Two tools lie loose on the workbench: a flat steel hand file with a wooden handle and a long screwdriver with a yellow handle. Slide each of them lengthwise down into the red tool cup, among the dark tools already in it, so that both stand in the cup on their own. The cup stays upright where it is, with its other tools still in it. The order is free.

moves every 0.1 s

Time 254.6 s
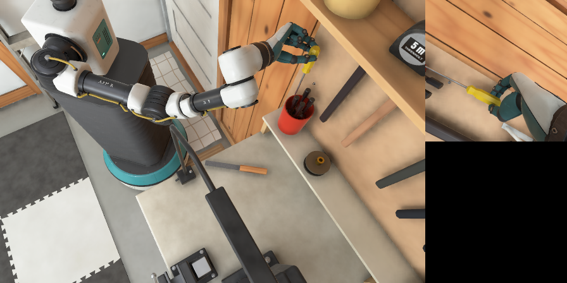C568 R563645369598517491509503600017t515528624i524560626m507561625r490543556l478542551e460686354

R500524494
R499527501
R499527503
R499526502
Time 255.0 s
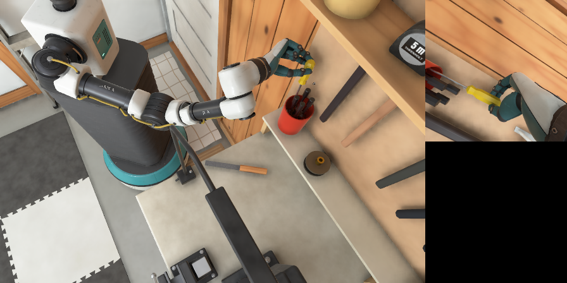C568 R563655368598517491509503600017t515528624i524560626m507561625r490543556l478542551e458695354

R499525501
R499523500
R500522500
R501519499
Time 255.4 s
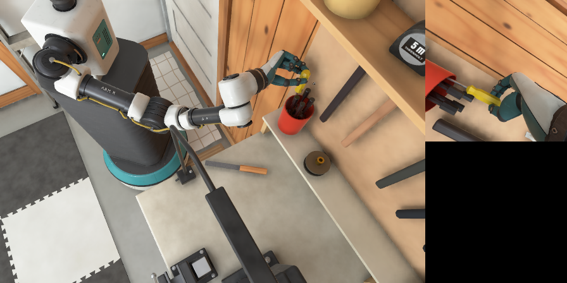C568 R563667368598517491509503600017t515528624i524560626m507561625r490543556l478542551e456702354

R501516497
R501513496t505529489i497484493m498485493
R501513496
R500513498
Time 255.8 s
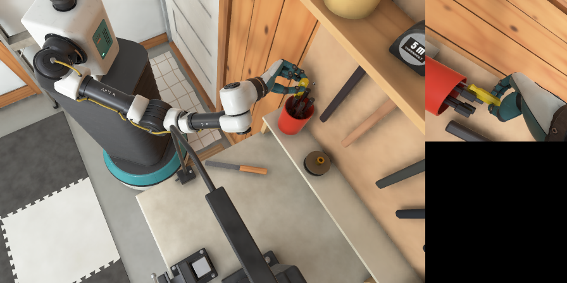C568 R564673366598517491509503600017t516528624i523560625m506560625r490543556l478542551e454705354

R500512500
R499512501
R499511502
R498506503
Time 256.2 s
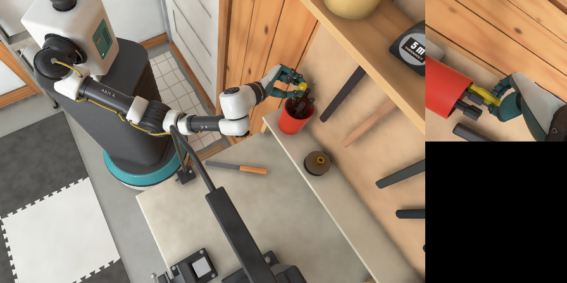C568 R564677366598516491509503600017t516528624i523560625m505560625r490543556l478542551e453708354

R498505505
hold
hold
hold
R500500501
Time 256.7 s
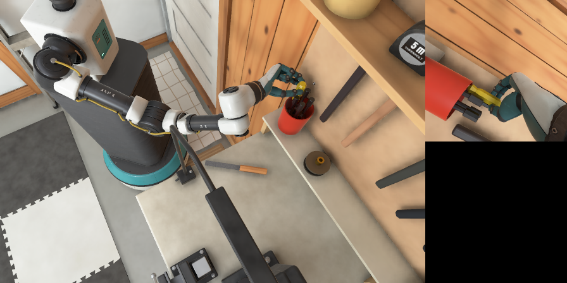C568 R564677366598516491509503600017t514528624i522560625m505560625r490543556l478542551e452709355

R499496499
R499496497
R499497495
R499498497t502529489m500487494
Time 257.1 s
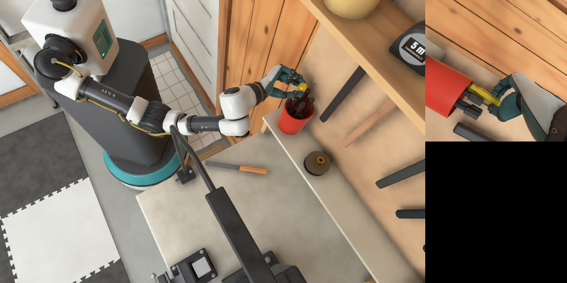C568 R564677365598517491509503600017t516528624i523560625m505560625r490543556l478542551e453708354

R499499500
R499502502
R499504502
R499503502
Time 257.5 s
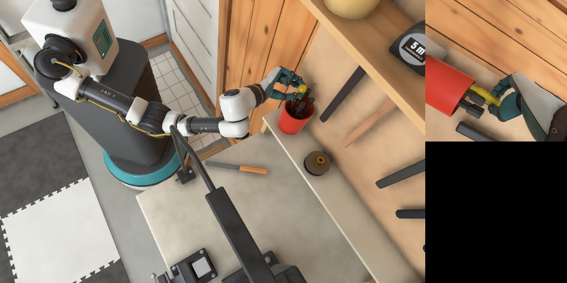C568 R564678364598517491509503600017t516528624i523560625m506560625r490543556l478542551e452708353

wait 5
Rt501529489i498484494m500486493
hold
hold
R499499502t500515496i499492498m499493497
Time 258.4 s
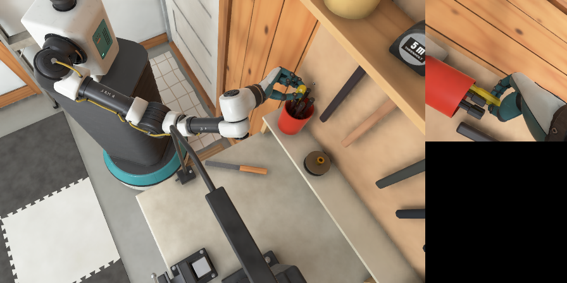C568 R564678365598517491509503600018t516528624i523561626m507560625r490543556l478542551e452709353

Rt499500500i499500500m499500500
Rt500498500i500502500m499502500
Rt500496500i500504500m500504500
Rt500493500i500509500m500511500r500499502l500499501
Rt500494500i500508500r500497503l501498505
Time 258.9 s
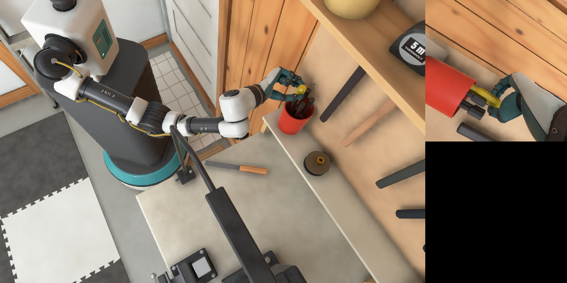C568 R564679365598517491509503600028t515523624i523566626m507566626r490543556l478541551e452709354

Rt500499500i501505500m500506500r500498506l500499504
Rt500502500m500501500r500499504l501498504
Rl501499504
Rr500500502l501500504
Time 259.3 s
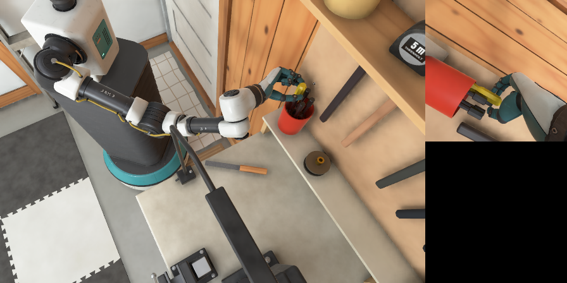C568 R564679365598517491509503600034t515522624i524571626m507571626r490540562l479539556e452709354

Rr500500502
Rr500500502
Rr500500502l500500501
R497498502t500497500i500504500m500504500r500500502
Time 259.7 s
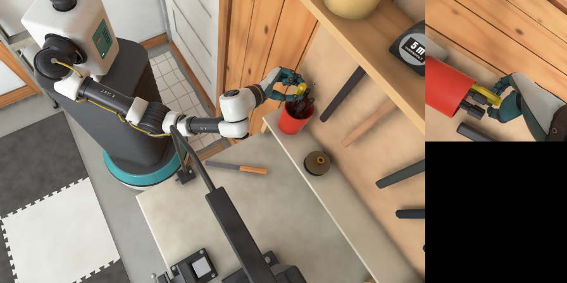C568 R564679365598517491509503600034t515522624i524571626m507571626r490540565l479539559e452709354

R490495505
R481492507t500497500
R471488508
R466488505502499499500
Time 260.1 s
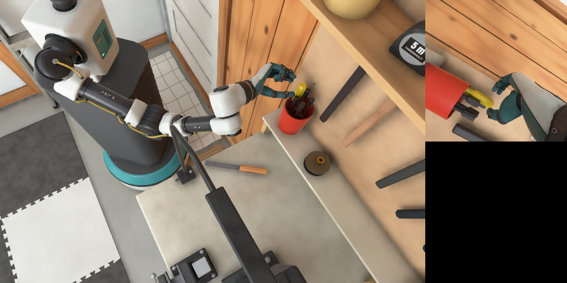C568 R555676367598517491509503600041t515519624i524574626m507575626r490540566l479539560e450713353

R475492496507500496500
R489499486513501492500
R500504481517501490500
R505506479518502490500
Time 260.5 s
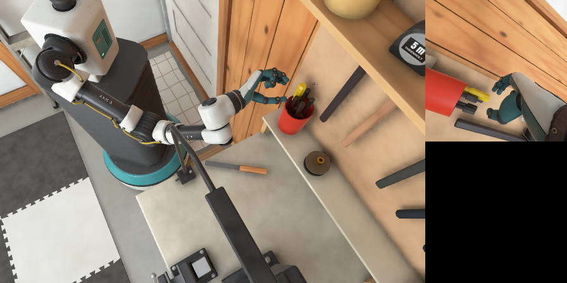C568 R551675362599509492509487599041t515519624i524574626m507575626r490540566l479539560e444720350

R506505479517503490500
R505504478517503490500
R504504477518503491500
R504503476519503491500
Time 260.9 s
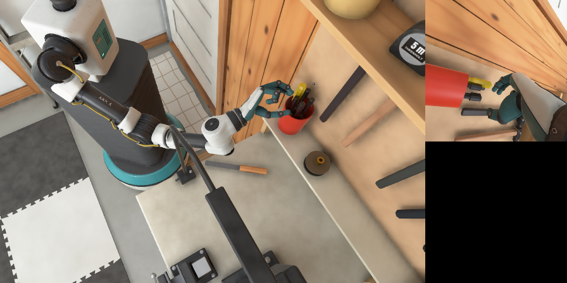C568 R554677351599498490509458590041t515519624i524574626m507575626r490540566l479539560e441724351

R505503477518504492500
R505503478518504492500
R506503480518505492500
R506504481518505492500
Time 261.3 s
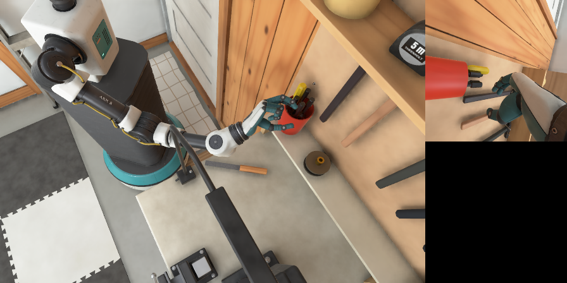C568 R556679341598491483507436576041t515519624i524574626m507575626r490540566l479539560e440726354

R506504484518505492500
R506504485518506493500
R506504487518506493500
R506503488518506493500
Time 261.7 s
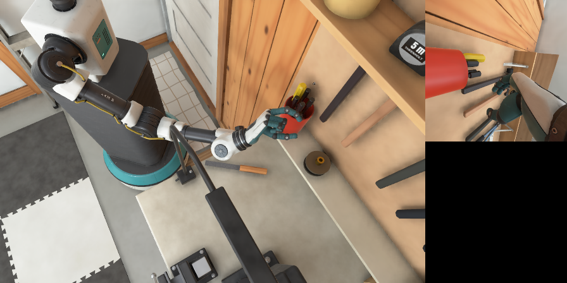C568 R559681335596488475505420560041t515519624i524574626m507575626r490540566l479539560e442726359

R505503489518506493500
R504503490518507493500
R503504492518507494500
R502503493517507494500
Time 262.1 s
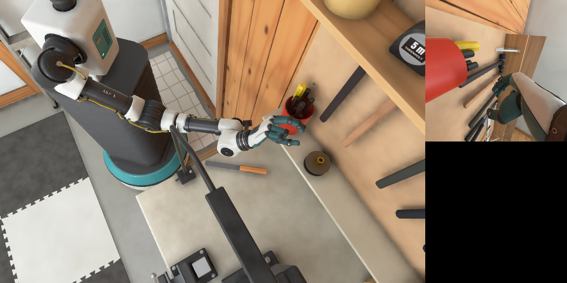C568 R561684329592487464502407537041t515519624i524574626m507575626r490540566l479539560e444725366

R501503493516506494500
R500503493517506494500
R500504494517506495500
R500504496517507496500
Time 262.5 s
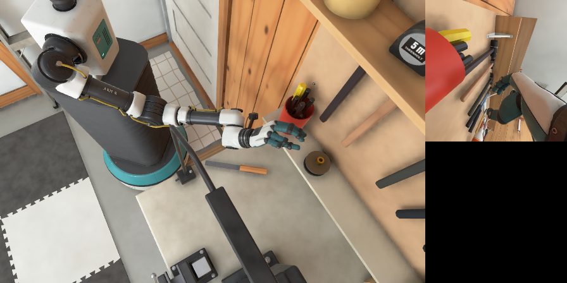C568 R561687325588491453496401511041t515519624i524574626m507575626r490540566l479539560e445724370

R500504496516507496500
R500505497517506497500
R499506497517507497500
R499507498518507498500
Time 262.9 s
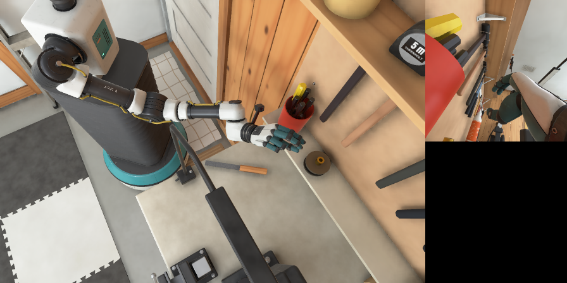C568 R561690323583500444491401488041t515519624i524574626m507575626r490540566l479539560e446724373

R499508499518507499500
R498508501518507500500
R497509502519507500500
R497511502519507501500
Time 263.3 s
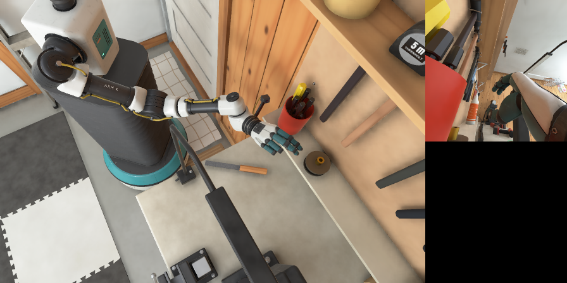C568 R561695322577515438489407464041t515519624i524574626m507575626r490540566l479539560e447723376

R496512503519507502500
R495513504519506503500
R493513505520506503500
R492514504519506504500
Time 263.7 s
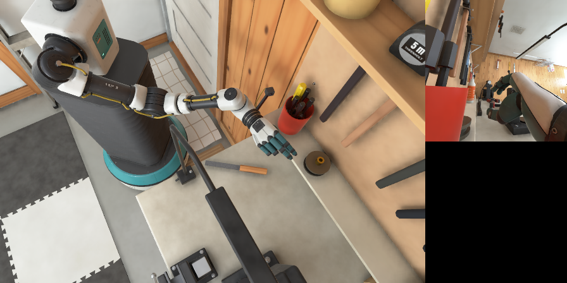C568 R558702323570535438488420441041t515519624i524574626m507575626r490540566l479539560e447722378

R491514503519506505500
R490515502519505505500
R488515502519505505500
R486515501519505506500
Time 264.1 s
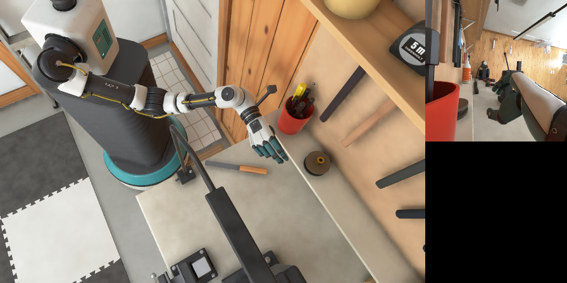C568 R554710324563555445488437423041t515519624i524574626m507575626r490540566l479539560e447722378

R486515501519504506500
R486515500519504507500
R485515500518504507500
R485515500518504507500
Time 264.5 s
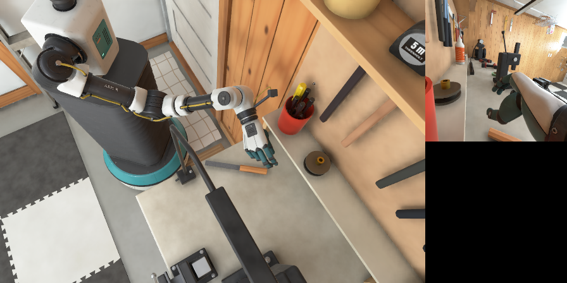C568 R549716324555571457489455411041t515519624i524574626m507575626r490540566l479539560e448722374

R484514500519503507500
R484514499519503507500
R483514499519503507500
R483514500518503507500
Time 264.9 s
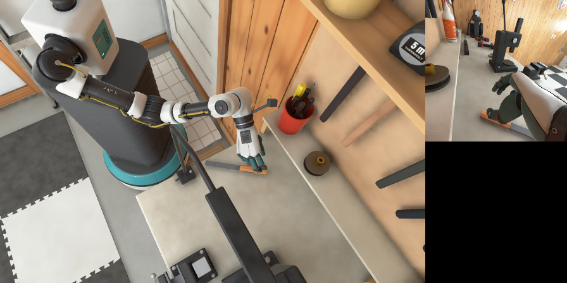C568 R542724324546585475488479403041t515519624i524574626m507575626r490540566l479539560e448721368

R484511500516502507500
R486509500514502506500
R491504501
R496501501503500501500
